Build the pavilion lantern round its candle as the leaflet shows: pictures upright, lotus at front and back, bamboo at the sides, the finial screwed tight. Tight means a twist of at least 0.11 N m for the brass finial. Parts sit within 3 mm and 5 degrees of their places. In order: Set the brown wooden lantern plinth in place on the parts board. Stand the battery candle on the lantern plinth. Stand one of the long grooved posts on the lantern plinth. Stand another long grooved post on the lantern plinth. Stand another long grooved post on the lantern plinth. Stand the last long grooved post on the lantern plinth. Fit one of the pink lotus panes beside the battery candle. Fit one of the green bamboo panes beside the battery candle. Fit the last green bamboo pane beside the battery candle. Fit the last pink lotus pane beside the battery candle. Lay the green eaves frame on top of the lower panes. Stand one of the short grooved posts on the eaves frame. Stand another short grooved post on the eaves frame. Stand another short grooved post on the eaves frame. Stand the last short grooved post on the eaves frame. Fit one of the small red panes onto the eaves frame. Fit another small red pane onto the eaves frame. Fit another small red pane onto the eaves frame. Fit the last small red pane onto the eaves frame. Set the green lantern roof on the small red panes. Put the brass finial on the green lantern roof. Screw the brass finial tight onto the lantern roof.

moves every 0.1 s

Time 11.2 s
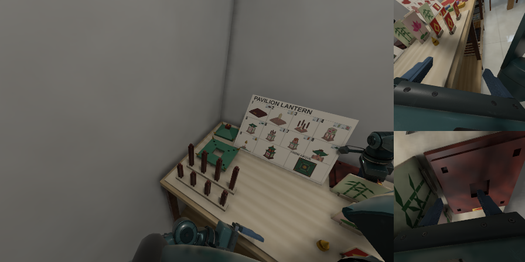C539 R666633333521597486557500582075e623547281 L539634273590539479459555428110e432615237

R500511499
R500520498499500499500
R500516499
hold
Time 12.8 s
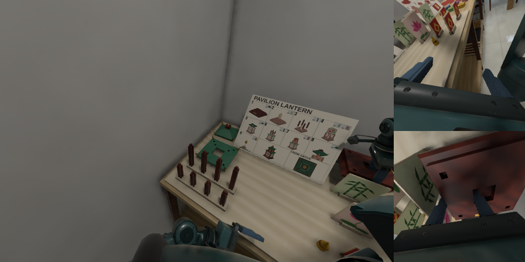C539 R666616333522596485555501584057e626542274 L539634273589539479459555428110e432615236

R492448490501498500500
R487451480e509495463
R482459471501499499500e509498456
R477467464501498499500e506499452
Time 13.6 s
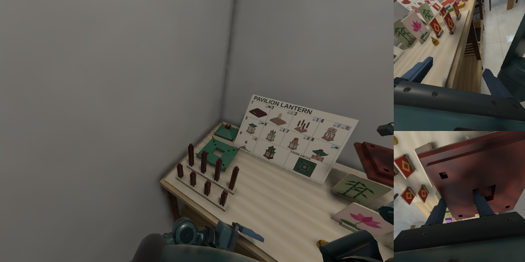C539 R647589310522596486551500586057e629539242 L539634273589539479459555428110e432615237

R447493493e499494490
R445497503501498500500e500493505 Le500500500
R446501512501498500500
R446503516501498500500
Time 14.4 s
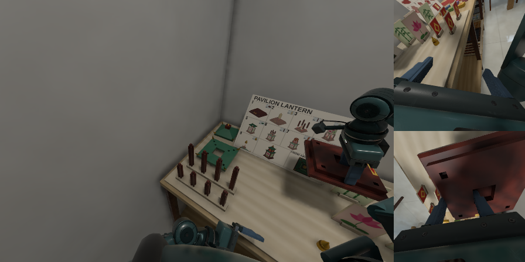C539 R606591315523597487546501589057e630538256 L539634272590539479459555428110e432615236

R486506504
R495501502
hold
hold
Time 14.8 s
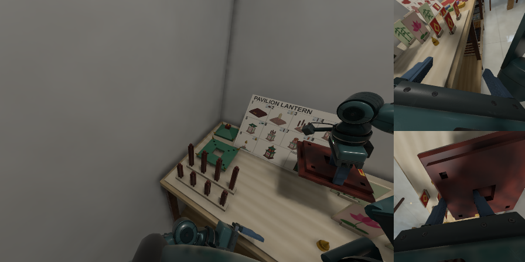C539 R602593316522597487546501589057e629538259 L539634273589539479459555428110e432615236

R499497500502499499500
hold
B500501495
B501503483
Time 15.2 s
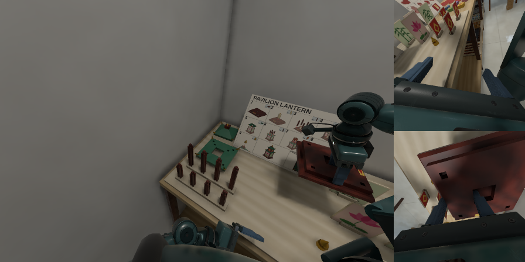C539 R602593316522597488545501589057e629538259 L539634272589539479459555428110e432615236

B504505466
B506508450
B508510439
B508510433
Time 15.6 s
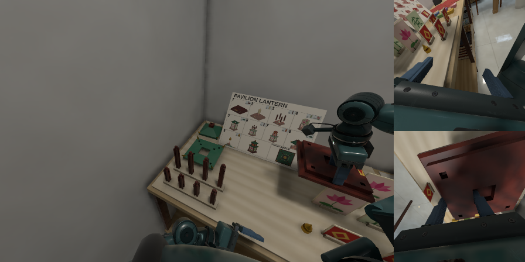C539 R602593316522597488545501589057e629538262 L539634273589539479459555428110e433615234

B509510434
B508509441
B506507454
B503505469
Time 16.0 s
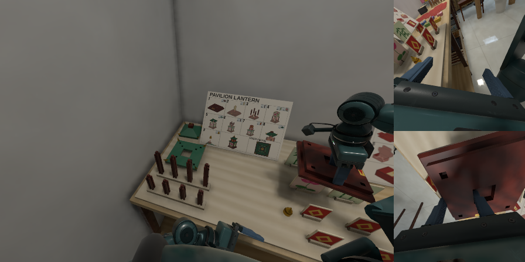C539 R602593316522597488545501589057e629538260 L539634272590539479459555428110e433615235

R500497500502500499500 B501502486
hold
hold
hold
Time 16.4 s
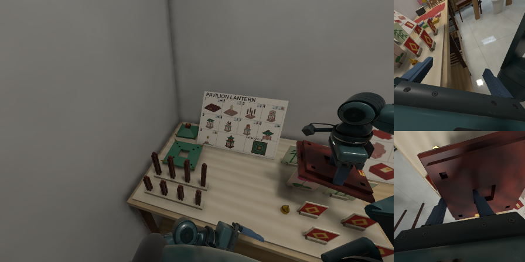C539 R602593316522597488545500589057e629538258 L539634272589539479459555428110e432615236

hold
hold
R489493505501499499500
R477490510501498499500
R465493516502497499500
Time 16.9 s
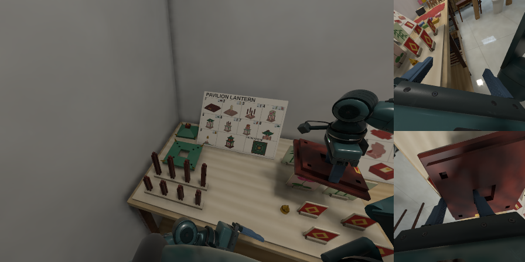C539 R598592318523597488544501590057e629539263 L539634273589539479459555428110e432615236

R458501520502497499500
R455507521501497499500
R455510521501497499500
R457514520502496499500
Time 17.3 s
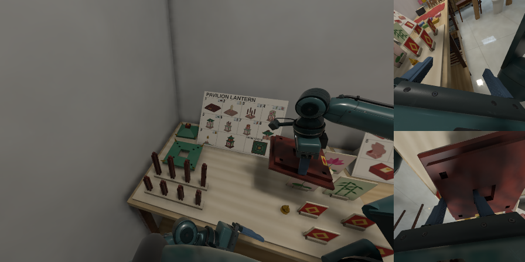C539 R580595326524597489541500591057e623542282 L539634272589539479459555428110e432615236

R459518519502496499500
R460522518501497499500
R461525518501497499500e474511535
R464528516502497499500e473511531
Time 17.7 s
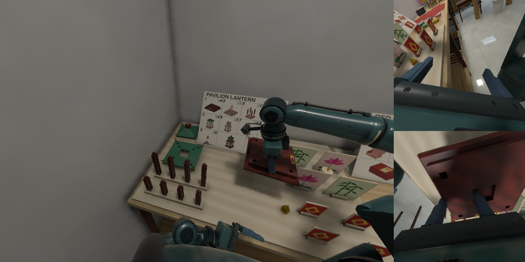C539 R563605334525596490536500593057e612547298 L539634272589539479459555428110e432615236

R465529516502497499500e472513528
R467531515502497499500e471516525
R469533515502496499500e469517523
R475537512502496499500e473518517
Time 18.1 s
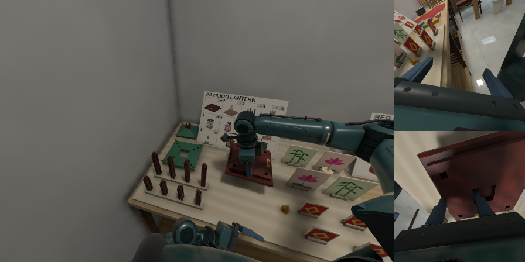C539 R549620340526596492531500595057e599554309 L539634272590539479459555428110e432615236

R481538509502497499500e477518512
R490534505501498499500e484515507
R495527503502498499500e490512503
R499515501502499499500e495506501
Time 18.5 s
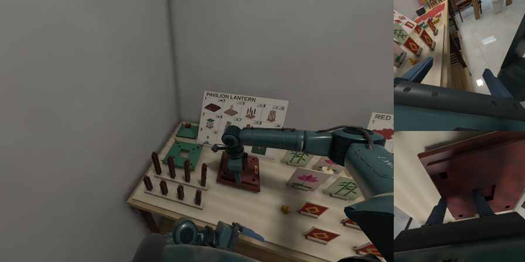C539 R543635342527596492528500596057e592561312 L539634272590539479459555428110e432615236

R500506500
R500502500
R500503500
hold
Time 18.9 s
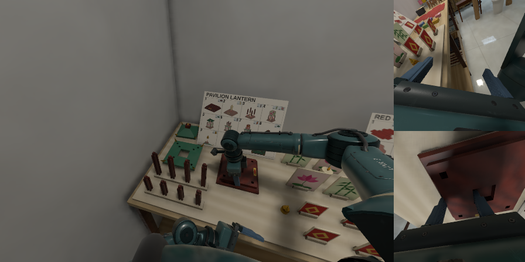C539 R543639342527596493528499596057e591562313 L539634273590539479459555428110e432615236

hold
hold
R501502500500500500511
hold
hold
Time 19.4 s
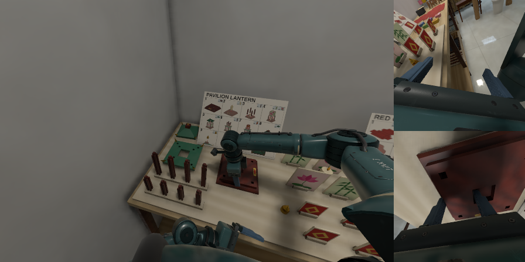C539 R543639343527596493528499596067e591562313 L540634273590539479459556428110e432615237

hold
R501492500500501501500
R504477501501504502500
R513466504503508503500
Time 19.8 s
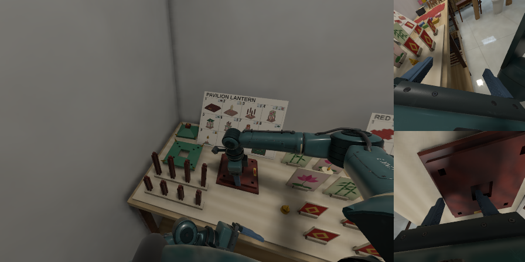C539 R544635343526596493530499595068e593561312 L540634273590539479459555428110e432615236

R528466507505512505500
R540471510505514506500
R547476512506515506500
R548479513506515506497
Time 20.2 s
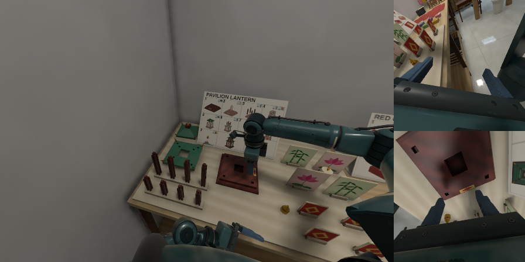C539 R559622347517598497548494587068e607553303 L539634273590539479459555428110e432615237

R549481512506516506500
R551483510506516506500
R552487506506515506500
R554490503506515506500
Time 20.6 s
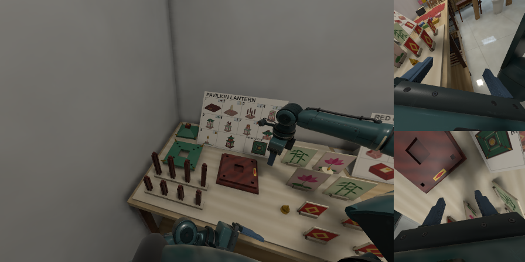C539 R580615352508600502568493573065e618548289 L539634273590539479459555428110e432615237

R554493500506515506500
R553496497506515505500
R554498495506515505500
R554501493506515506497
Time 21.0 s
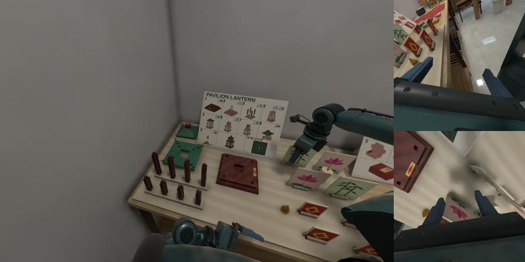C539 R603613351501599510583494556065e625542276 L539634273590539479459555428110e432615237

R553502491506515506500
R553503491506515506500
R553503491506515506500e505494480
R547506492505514505500e504498485
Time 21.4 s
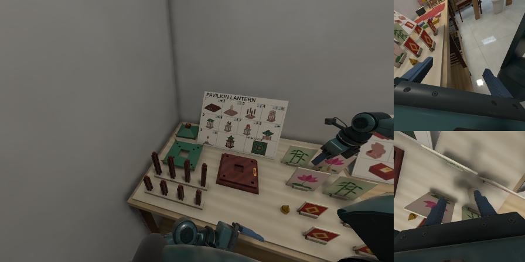C539 R626614348495598519594498535062e628538265 L540634273590539479459555428110e432615237

R535509494505511504500
R521509497503507503500
R509506498501503501500
hold
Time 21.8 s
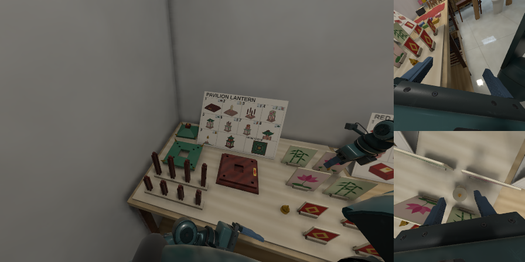C539 R636618346493597524597501524062e629538263 L539634273590539479459555428110e432615237

hold
hold
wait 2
R498500501
hold
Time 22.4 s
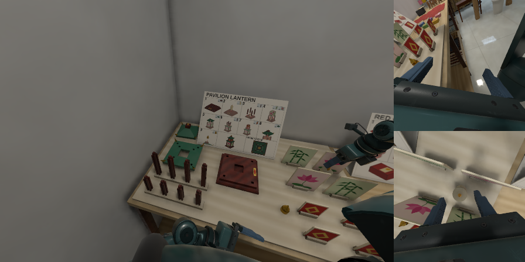C539 R636618346493597524597501524062e629538263 L539634273590539479459555428110e432615237

hold
hold
R500516500500500500496
R500532499500500500489
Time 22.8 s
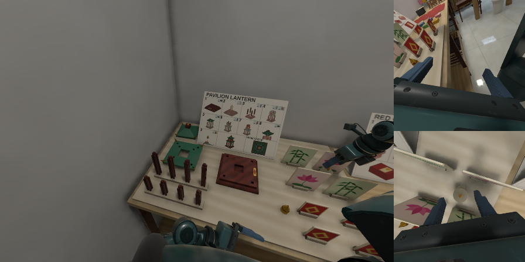C539 R636620346493597524597501524059e629538264 L540634273590539479459556428110e433615237

R500535499
R500527500
R500515500
hold
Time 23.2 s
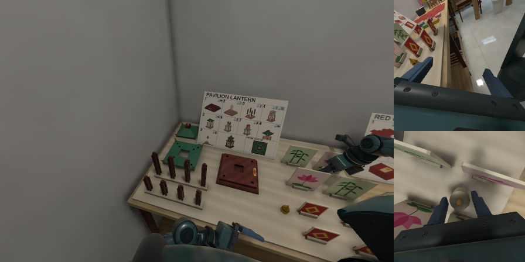C539 R635632346493597524597501524051e628540269 L540634273590539479459555428110e432615237

hold
R500499500500500500477
hold
R500500500
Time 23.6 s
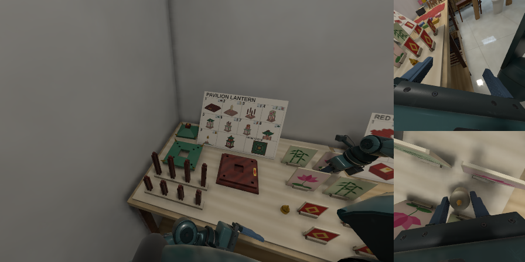C539 R636632346493597524597501524042e628540269 L539634273590539479459555428110e432615237

hold
hold
hold
R499498500
R492488501
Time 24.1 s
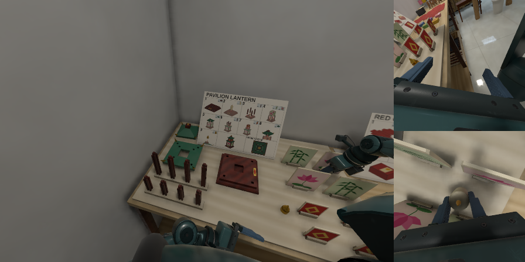C539 R635631346493597524597501524039e628540268 L539634273590539479459555428110e432615237

R482477503
R467475504
R454478505
R448481507
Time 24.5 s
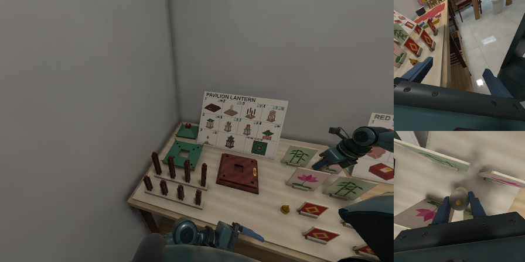C539 R622622347493597524597501524039e628538265 L539634273590539479459555428110e432615237

R447482507
R447484507
R446487506
R445491507
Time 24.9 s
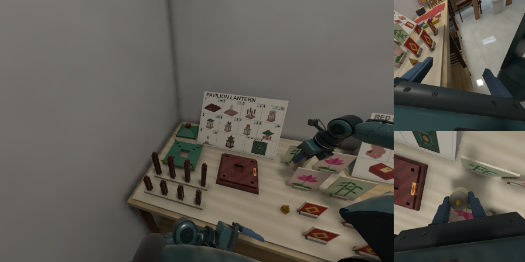C539 R600615350493597524597501524039e628539269 L540634273590539479459555428110e432615237

R444494507
R445499507
R445503506
R444507506e485511534
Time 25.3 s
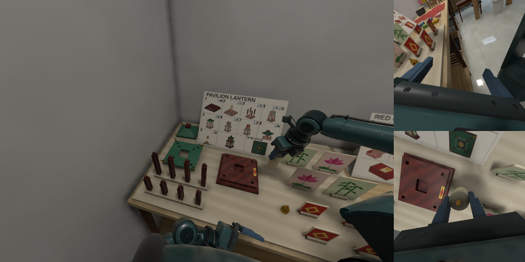C539 R576614352493597524597501525039e624544280 L540634273590539479459555428110e432615237

R445509507501500500500e481512535
R445509507e478515535
R448512505e476514534
R458512505e478511528
